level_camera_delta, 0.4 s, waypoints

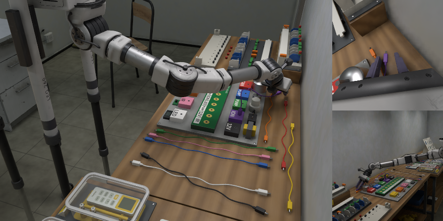R 481 656 1145, 47 71 53, 75 0 -67, 38. Base. Camera 677, 0 55 83, 100 0 0

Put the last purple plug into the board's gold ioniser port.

R501509501500500500500
